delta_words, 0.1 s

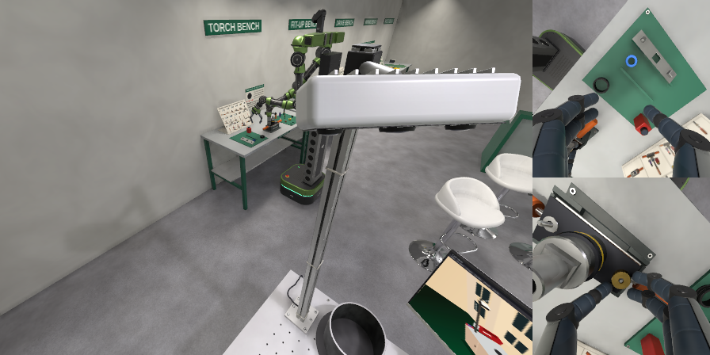R 38 995 2397, 0 100 1, 6 1 -100, 23, tips 0 -21 145, 12 24 146, -12 15 144. L -94 891 2179, 0 100 0, -100 0 -1, 62, tips 0 40 146, 12 -39 147, -12 -39 147. Base. Camera 1866, 1 59 81, 100 -1 0

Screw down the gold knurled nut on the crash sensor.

R open 15t500493501i500504500m500512502 L right 0 tipaway 0 open 1t500500500i500500500m500500500
